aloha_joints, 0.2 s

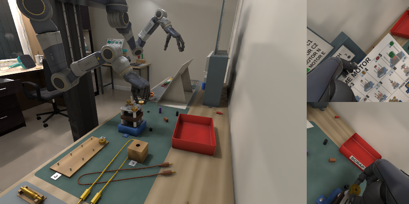R joints -64 12 42 104 -5 -77 -5, 440 -15 937, -1 0 -100, 91 42 -1, 8, tips 15 31 124, 16 64 125, 7 43 64, -10 41 57, -22 41 52. L joints 103 55 -51 115 72 -98 -8, 331 448 1133, 0 0 -100, -100 0 0, 96, tips 15 12 123, 21 -106 124, 4 -106 125, -13 -107 122, -28 -104 102. Torso joints 685. Base. Camera 855 -502 1202, -53 75 -39, 81 59 2
[1.803, 0.964, -0.898, 2.007, 1.252, -1.716, -0.140, 1.00, 0.015, 0.012, 0.123, 0.021, -0.106, 0.124, 0.004, -0.106, 0.125, -0.013, -0.107, 0.122, -0.028, -0.104, 0.102, -1.117, 0.208, 0.736, 1.823, -0.088, -1.336, -0.095, 0.08, 0.015, 0.031, 0.124, 0.016, 0.064, 0.125, 0.007, 0.043, 0.064, -0.010, 0.041, 0.057, -0.022, 0.041, 0.052, 0.685, 0.000, 0.000, 0.000]

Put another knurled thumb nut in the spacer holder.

[1.804, 0.963, -0.898, 2.007, 1.253, -1.717, -0.141, 1.00, 0.015, 0.012, 0.123, 0.021, -0.106, 0.124, 0.004, -0.106, 0.125, -0.013, -0.107, 0.122, -0.028, -0.104, 0.102, -1.088, 0.215, 0.739, 1.828, -0.023, -1.350, -0.198, 0.00, 0.017, 0.049, 0.118, 0.018, 0.048, 0.120, 0.007, 0.044, 0.063, -0.010, 0.042, 0.057, -0.021, 0.042, 0.051, 0.685, 0.000, 0.000, 0.000]
